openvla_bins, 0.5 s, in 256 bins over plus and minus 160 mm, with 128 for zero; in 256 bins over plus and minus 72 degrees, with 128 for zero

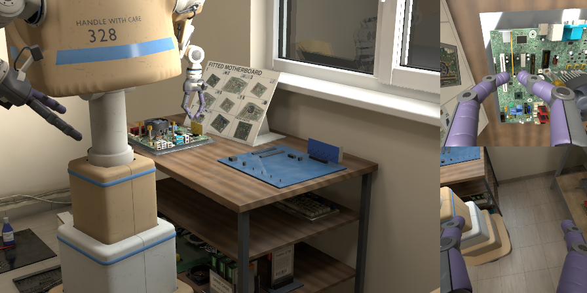R -296 -50 1101, 66 50 57, 42 38 -82, 126, tips 0 -74 146, 0 74 147. L -102 -123 2218, -1 96 27, -80 15 -59, 9, tips 0 13 146, 0 -12 146. Base. Camera 651, -1 -95 -30

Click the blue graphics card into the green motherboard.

128 128 128 128 128 128 255 128 128 128 128 128 128 152 128 119 143 131 137 54 128 135 128 128 121 128 128 128 128
